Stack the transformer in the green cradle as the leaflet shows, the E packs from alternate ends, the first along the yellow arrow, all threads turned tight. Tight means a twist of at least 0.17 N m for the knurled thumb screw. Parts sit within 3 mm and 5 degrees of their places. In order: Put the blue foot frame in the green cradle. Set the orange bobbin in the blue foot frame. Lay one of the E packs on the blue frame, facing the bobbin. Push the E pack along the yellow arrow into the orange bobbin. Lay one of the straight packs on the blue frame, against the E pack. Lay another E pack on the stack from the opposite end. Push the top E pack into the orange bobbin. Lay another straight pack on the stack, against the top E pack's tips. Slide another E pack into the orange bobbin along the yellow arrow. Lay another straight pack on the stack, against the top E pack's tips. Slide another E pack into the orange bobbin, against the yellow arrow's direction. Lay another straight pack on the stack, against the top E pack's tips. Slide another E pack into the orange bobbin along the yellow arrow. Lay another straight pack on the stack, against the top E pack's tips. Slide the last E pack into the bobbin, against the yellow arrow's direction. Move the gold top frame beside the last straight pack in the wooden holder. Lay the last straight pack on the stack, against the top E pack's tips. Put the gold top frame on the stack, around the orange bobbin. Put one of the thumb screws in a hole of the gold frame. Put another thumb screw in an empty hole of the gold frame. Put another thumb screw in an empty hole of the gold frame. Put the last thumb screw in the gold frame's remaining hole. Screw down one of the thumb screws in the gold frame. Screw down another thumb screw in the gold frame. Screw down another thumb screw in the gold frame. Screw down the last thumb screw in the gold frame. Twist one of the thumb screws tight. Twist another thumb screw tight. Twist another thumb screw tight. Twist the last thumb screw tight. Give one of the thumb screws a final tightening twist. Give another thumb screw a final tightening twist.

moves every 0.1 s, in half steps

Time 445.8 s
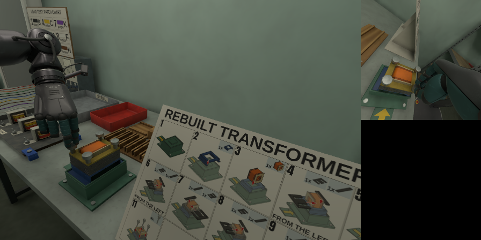C525 R436564349498600500569501428008t515537622i524558622m506562624r491531578l482533570e405514346

R501500497502388499500m500497499
R501500497502384499500
R501500497502384499500
R501500497502384499500m500499499
R502498499503388501500
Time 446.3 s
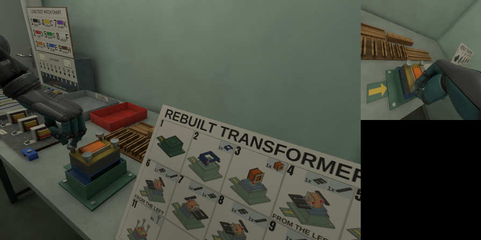C525 R436564348499600498596502529006t515537622i524558622m506558623r491531578l482533570e397513319

R502498499503390501500
R503500498504392500500
R506500499504394500500
R506498499503392501500
R506498501503388501500
